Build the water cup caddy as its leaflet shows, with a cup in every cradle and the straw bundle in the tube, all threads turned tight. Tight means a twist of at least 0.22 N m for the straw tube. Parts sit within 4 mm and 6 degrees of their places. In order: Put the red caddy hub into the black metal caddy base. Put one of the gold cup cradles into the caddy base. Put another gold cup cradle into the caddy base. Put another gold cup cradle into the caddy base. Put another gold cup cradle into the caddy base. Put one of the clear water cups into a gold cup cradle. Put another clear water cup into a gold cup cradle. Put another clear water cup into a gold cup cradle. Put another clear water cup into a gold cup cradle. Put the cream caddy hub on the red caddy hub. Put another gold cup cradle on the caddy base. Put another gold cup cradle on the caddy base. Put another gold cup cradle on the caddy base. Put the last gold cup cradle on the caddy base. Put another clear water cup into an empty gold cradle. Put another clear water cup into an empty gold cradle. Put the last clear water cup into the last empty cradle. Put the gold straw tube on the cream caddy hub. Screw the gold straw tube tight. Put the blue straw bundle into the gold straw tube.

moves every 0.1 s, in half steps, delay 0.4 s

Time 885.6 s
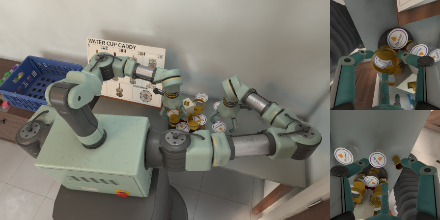C555 R553717389500600500446500416082t500451646i542525646m458524646e587649328 L495715402501600500503500600060t500539646i533481646m467482646e426649417

L499512497
L499512497
L496512498
L496510498
hold
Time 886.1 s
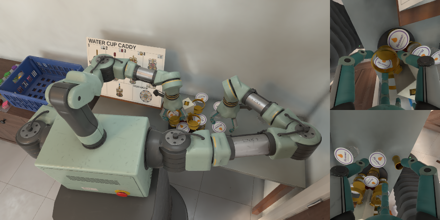C555 R553716389500600500446500416082t500451646i542525646m458524646e587649328 L495718402501600500503500600060t500539646i533481646m467482646e426652417

hold
L498496499
hold
hold
L497498497
Lt500490498i487509496m512508497
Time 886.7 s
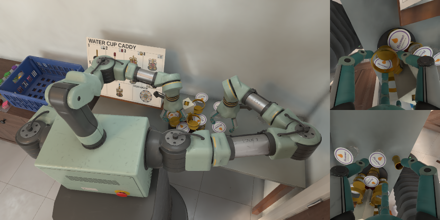C555 R553716388500600500446500416082t500451646i542525646m458524646e587649328 L495721402501600500503500600060t500539646i533481646m467481646e426653417

Lt500495499i494504499m505503499
Lt500501500i501500500m500499500
Lt500502500i502499500m499499500
Lt500503500i502498500m498499500
Lt500503500i503498500m497498500
Lt500503500i503498500m497498500
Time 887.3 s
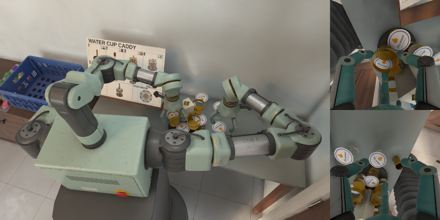C555 R553716389500600500446500416082t500451646i542525646m458524646e587649328 L495721402501600500503500600062t500540646i534481646m467481646e426653417

Lm496498500
Li502499500
L496486498
L495470498t500501500i502499500m498499500
L481454498500490500500t500504500i504497500m496497500
L460448497500478500500
L431456497500460500500
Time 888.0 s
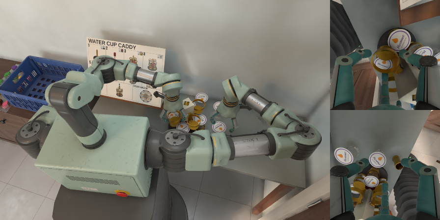C555 R553716389500600500446500416082t500451646i542525646m458524646e587649328 L495721402501600500503500600072t500544646i538478646m462478646e426653417

L402470498500442500500
L386486499499426502500
L378500502499416502500
L383512506497410501500
L385524512498408499500
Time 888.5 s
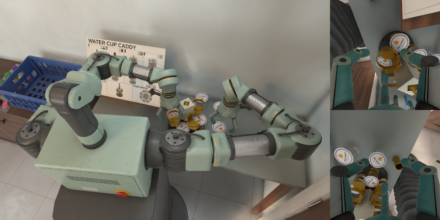C555 R553717389500600500446500416082t500451646i542525646m458524646e587649328 L492714402501600500496500600080t500548646i541476646m458476646e421649419

L389536518499406502500
L393548522499406502500
L398562526499410502500
L404576529499414502500
L416592526500422500500
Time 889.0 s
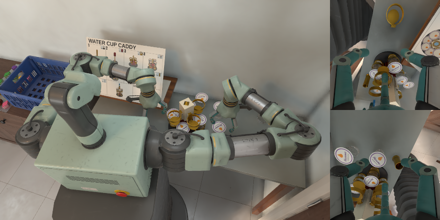C555 R553716389500600500446500416082t500451646i542525646m458524646e587649328 L467714403501600500441501581081t500548646i542475646m458475646e400654424

L434604521500432500500
L455600513500448500500
L473584507500464500500
L486556502502480501500
L494530499502490501500
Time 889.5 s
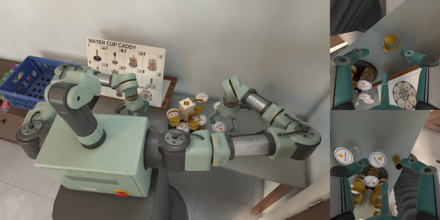C555 R553716389500600500446500416082t500451646i542525646m458524646e587649328 L448727409500600499405500531081t500548646i542475646m458475646e378668422

hold
hold
hold
L498512499
L498528499500502500500t500496500i496502500m504502500
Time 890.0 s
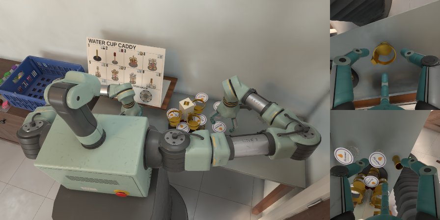C555 R553716389500600500446500416082t500451646i542525646m458524646e587649328 L442742411500600500400500506081t500548646i542475646m458475646e372680416

L499542497t500493500i494504500m506504500
L499544497t500491499i489507498m511507498
L497530497t500498500i498502500m502501500
Lt500496501i497502501m503502501
Lt500487498i485509497m515509497
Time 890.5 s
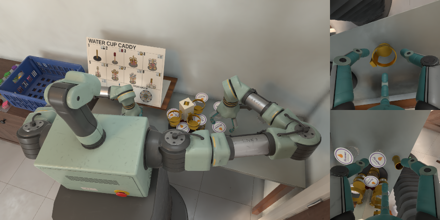C555 R553716389500600500446500416082t500451646i542525646m458524646e587649328 L442745411500600500400500505080t500548646i541476646m458476646e372682416

L498500499t500473492i468518487m532519487
Lt500468487i462522479m538522479
Lt500475491i470517486m531518486
Lt500482494i478513491m523514491
Lt500488497i484509495m517511495
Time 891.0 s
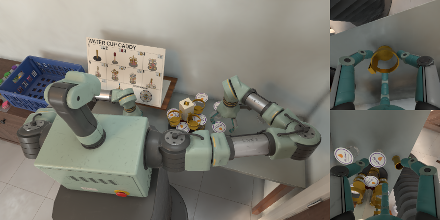C555 R553716389500600500446500416082t500451646i542525646m458524646e587649328 L442751411500600500400500506062t500539647i533481646m466480646e372685414

Lt500490497i487507496m513509496
Lt500492498i489505497m511508497
L496486498i490505497m510507497
L496468498500502500500t500490498i488506497m512508497
L501436498500506500500t500488498i486507496m514509496
L506402496500512500500t500488497i485508495m516510495
L513374495500520500500i486508496m515509495
L523356493500528500500t500490497i487507496m514509496
L535350490500534500500t500490498i488507497m513508497
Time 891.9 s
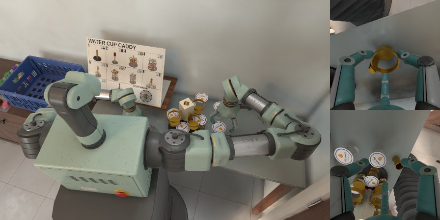C555 R553717389500600500446500416082t500451646i542525646m458524646e587649328 L442750411500600500400500506060t500539646i533482646m467481646e372684414

L550350485500540500500t500491498i489506497m512508497
L565358483500546500500t500490498i488507497m513508496
L579368481500550500500
L591380482498554499500
L604390483498556499500
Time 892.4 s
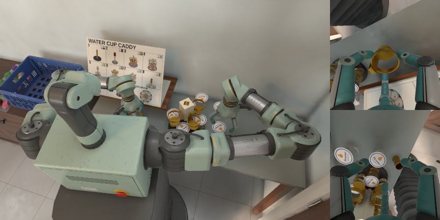C555 R553716389500600500446500416082t500451646i542525646m458524646e587649328 L444729411500600500402500517060t500539646i532481646m467481646e376669421

L612404491500558500500
L617414498500560500500
L617432513501560498500
L613452531501556498500
L600482556501550498500
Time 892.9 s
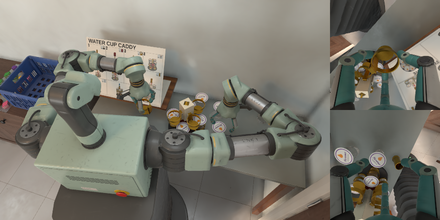C555 R553717389500600500446500416082t500451646i542525646m458524646e587649328 L462700407500600500415500552060t500539646i533482646m467481646e394648425

L581510583501542498500
L563540599501532498500
L549564605
L540580586
L537588554
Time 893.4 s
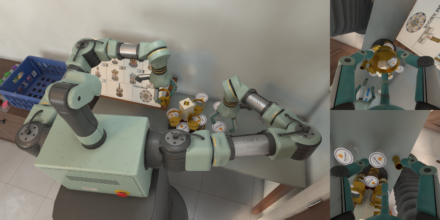C555 R553717388500600500446500416082t500451646i542525646m458524646e587649328 L485688411500600499442500581060t500539646i533482646m467481646e416634420

L533582515
L529566485
L520544474
L510522478i488506497m512509497
hold
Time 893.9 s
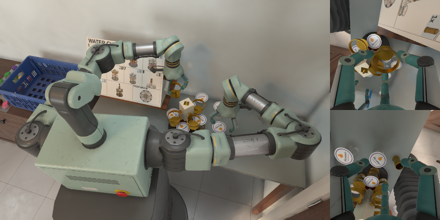C555 R553717389500600500446500416082t500451646i542525646m458524646e587649328 L497700429500600499454501589060t500539646i533482646m467481646e428640416

hold
hold
hold
L498498495t500491498i490506497m512508496
L498500490501498498500
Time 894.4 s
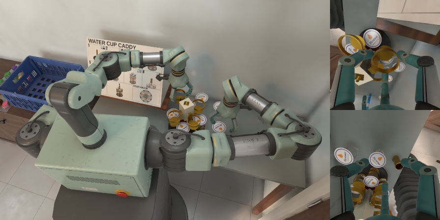C555 R553716388500600500446500416082t500451646i542525646m458524646e587649328 L502710427500600500454500589060t500539646i533482646m466481646e432646414

L498500486502498496500
L497502488t500490498i489507497m513508496
L497504492
L498506495
L497510497
L497512497
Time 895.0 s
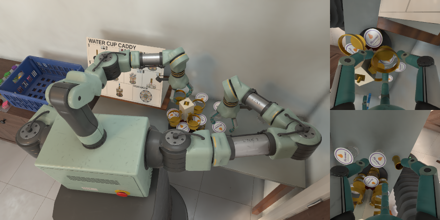C555 R553717389500600500446500416082t500451646i542525646m458524646e587649328 L502710426501600500453500588060t500539646i532482646m466481646e431647415

L496512498
L496512498
L496512498
L496512498
L496512498
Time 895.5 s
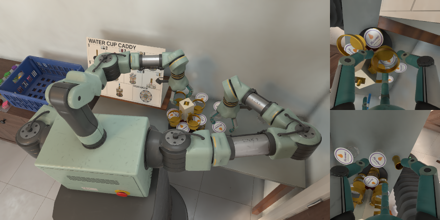C555 R553717389500600500446500416082t500451646i542525646m458524646e587649328 L502713425502600500453501588060t500539646i533482646m466481646e431648415

L497512497
L497512497
L497512497
L496512498
L496512498
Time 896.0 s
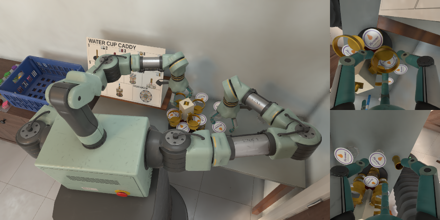C555 R553716389500600500446500416082t500451646i542525646m458524646e587649328 L502715425502600500453501588060t500539646i532482646m466481646e431650415

L496512498
L496512498
L496512498
L496512498
hold
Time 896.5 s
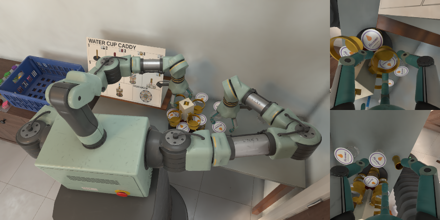C555 R553717389500600500446500416082t500451646i542525646m458524646e587649328 L502718425502600500453501588060t500539646i532482646m466481646e431652414

hold
hold
L496496498
Li490507498m512507497
hold
hold
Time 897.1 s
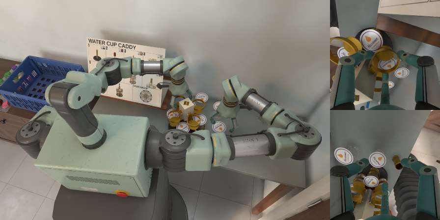C555 R553716388500600500446500416082t500451646i542525646m458524646e587649328 L502721425502600500453501588060t500539646i532482646m466481646e431654414

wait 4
Lt500492498i492507497m511506497
Lt500497499i496503499m505503499
Lt500501500i501500500m499500500
Lt500502500i502499500m498499500
Lt500503500i503498500m498499500
Lt500504500i503498500m497498500
Li504497500m497498500
hold
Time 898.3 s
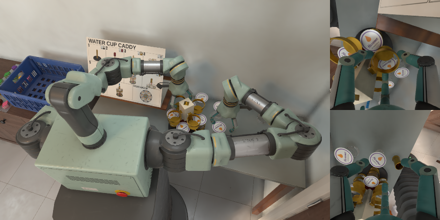C555 R553716389500600500446500416082t500451646i542525646m458524646e587649328 L502721425502600500453501588063t500540646i533481646m465480646e431654414

Lt500501500
L497484497
R498496499 L497468497
R496480500501502498500 L496452498
R493460506501504498500 L494442499t500503500i503499500m498498500
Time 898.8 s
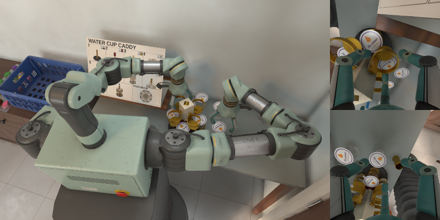C555 R553716389500600500446500416082t500451646i542525646m458524646e587649328 L502721425502600500453500588072t500544646i538478646m461478646e431654414

R480434526499512493500 L488426503t500504500i504498500m496497500
R464416552494520489500 L478408505t500504500
R444412580489530482500 L454390514
R427422599486538478500 L428380523
R411444609483544475500 L395390529500504500500
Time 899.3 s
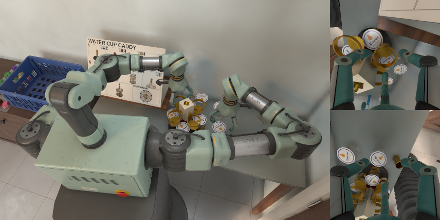C555 R553714389501600500445500416082t500451646i542525646m458524646e587649328 L502715425502600500453500588074t500545646i539477646m461478646e431650415

R400468609481548474500e407474697 L367410528500508500500
R396494600479546473500 L344442515499514502500
R394514588480542476500 L332472499499518502500
R410526567484534482500 L327506479499522502500
R431530546488526488500e420496585 L332532464501522503500e338526508
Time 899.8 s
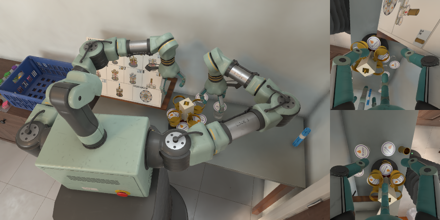C555 R543700404511599492429502429082t500451646i542525646m458524646e581647356 L492695429502600501453500588082t500549646i542476646m457475646e420636419

R459524523 L339556454500522504500
R480512511497508497500 L348574447500522504500
L366596451498520504500
L390612457499516502500
L424610470497512501500
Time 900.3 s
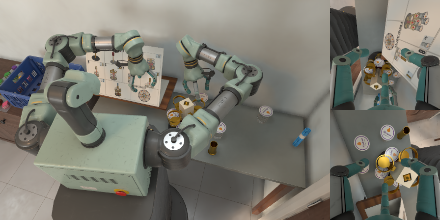C555 R524703422521594473412505452082t500451646i542525646m458524646e561645385 L456691429502600501466499594082t500549646i542476646m457475646e388631424

L454594479
R499498497 L478560490
L492532494
hold
hold
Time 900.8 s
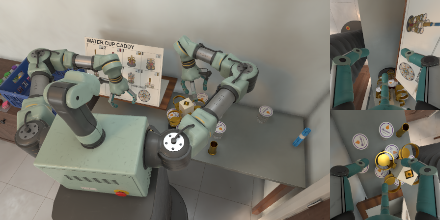C555 R522704423521594472411506454082t500451646i542525646m458524646e558644388 L433711421500600501477499597082t500549646i542476646m457475646e364644422

hold
hold
R520504505505498502500
R545514512510496507500
R577536524519492515500
R597558533529488524500
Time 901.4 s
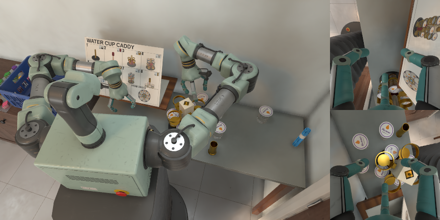C555 R522704423521594472411506454082t500451646i542525646m458524646e558644388 L431717420500600500478500598082t500549646i542476646m457475646e362649421

R591582541533484528500
R569598551535484529500
R527602562529486524500
R488598571522490519500
R461582566
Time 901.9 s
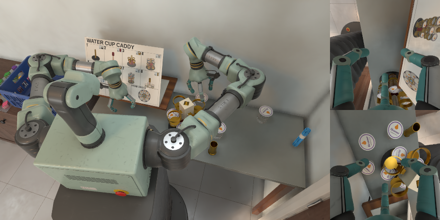C555 R532709427515597480413504451082t500451646i542525646m458524646e565648381 L431717420500600500478500598082t500549646i542476646m457475646e362649421

R456562555
R465536533
R480516515
hold
hold
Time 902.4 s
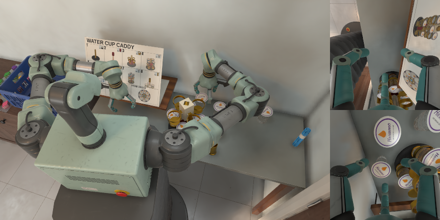C555 R538729439500600499417499444082t500451646i542525646m458524646e567663376 L432717420500600500478500598082t500549646i542476646m457475646e362649421

hold
hold
R497504501
R497514501
R498528499
